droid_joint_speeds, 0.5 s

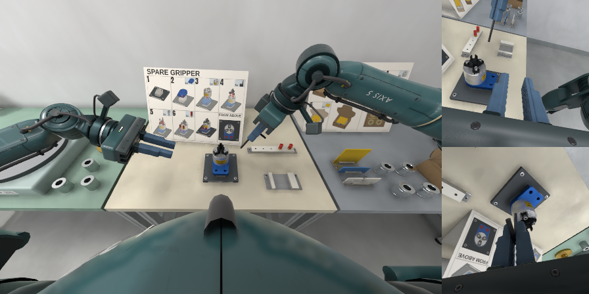R joints 84 46 -73 118 -88 81 17, 415 -93 1047, 13 36 -92, -82 56 11, 4. L joints 53 75 -58 124 -42 50 -67, 350 131 1062, -2 -92 -39, -100 2 0, 20. Torso joints 414. Base. Head 0 48. Camera 108 0 1340, 67 0 -74, 0 -100 0

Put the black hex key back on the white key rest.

[-0.36, 0.66, 0.17, 0.22, 0.17, -0.51, -2.42, 1.00, 0.17, -0.61, -0.17, -0.21, -0.39, -0.01, 0.31, 0.82, 0.003, 0.000, 0.000, 0.000, 0.00, 0.00]
